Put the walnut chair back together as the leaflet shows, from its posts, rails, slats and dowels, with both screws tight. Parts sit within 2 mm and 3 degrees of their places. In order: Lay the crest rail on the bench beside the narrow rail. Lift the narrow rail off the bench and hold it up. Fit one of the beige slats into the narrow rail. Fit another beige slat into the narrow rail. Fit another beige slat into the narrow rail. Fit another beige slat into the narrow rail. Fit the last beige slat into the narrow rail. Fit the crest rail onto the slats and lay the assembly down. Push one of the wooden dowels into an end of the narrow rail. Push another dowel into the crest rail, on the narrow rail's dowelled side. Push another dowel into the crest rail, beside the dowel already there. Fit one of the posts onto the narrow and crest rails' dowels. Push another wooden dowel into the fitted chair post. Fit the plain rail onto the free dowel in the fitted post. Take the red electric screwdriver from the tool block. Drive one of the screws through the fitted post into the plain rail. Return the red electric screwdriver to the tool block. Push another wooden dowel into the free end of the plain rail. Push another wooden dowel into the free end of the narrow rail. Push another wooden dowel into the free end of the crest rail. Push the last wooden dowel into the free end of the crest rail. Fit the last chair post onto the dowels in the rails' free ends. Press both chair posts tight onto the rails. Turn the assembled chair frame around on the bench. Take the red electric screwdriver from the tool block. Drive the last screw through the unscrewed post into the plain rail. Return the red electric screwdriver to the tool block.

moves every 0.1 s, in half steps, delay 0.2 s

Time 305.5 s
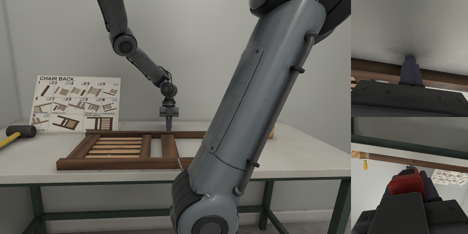C514 R511580361497528596405530489046e533479318 L494586497503597474599500510000e446480471

hold
hold
hold
hold
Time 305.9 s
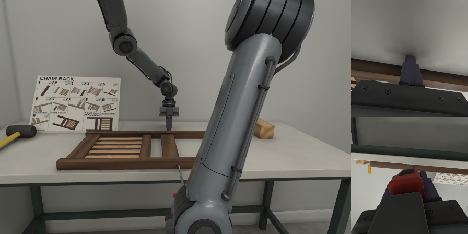C514 R510585362499527596404526492046e531486330 L494586497503597475599500510000e446480471

hold
hold
R501498502
hold
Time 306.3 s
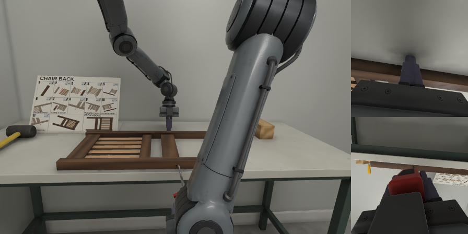C514 R510585362499527596404526492046e531486330 L494586497503597475599500510000e446480471

hold
hold
hold
Re508498491
Re512498487
